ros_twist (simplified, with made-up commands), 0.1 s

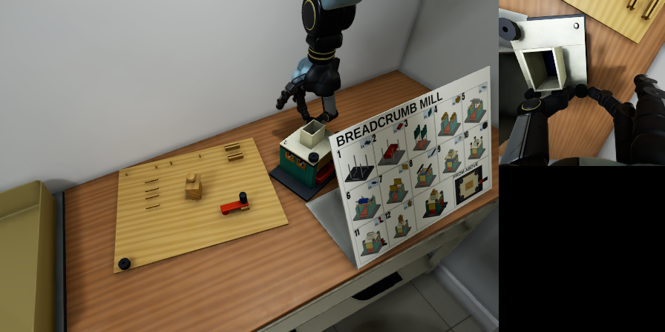R 719 -91 145, 5 1 -100, 99 16 5, 21, tips 0 -24 175, 30 100 175, 0 20 178, -30 95 176. Base. Camera 220 311 653, 62 -25 -74, -45 -89 -8

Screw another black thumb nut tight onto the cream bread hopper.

twist: {linear: {x: 0.000, y: 0.000, z: 0.000}, angular: {x: 0.00, y: -0.01, z: -0.05}}
gripper: {position: 0.020}
thumb: {thumb_x: 0.000, thumb_y: -0.011, thumb_z: -0.005}
index: {index_x: 0.000, index_y: 0.000, index_z: 0.000}
middle: {middle_x: 0.000, middle_y: 0.000, middle_z: 0.000}
ring: {ring_x: 0.000, ring_y: 0.000, ring_z: 0.000}
cmd_vel: {linear: {x: 0.000, y: 0.000}, angular: {z: 0.00}}
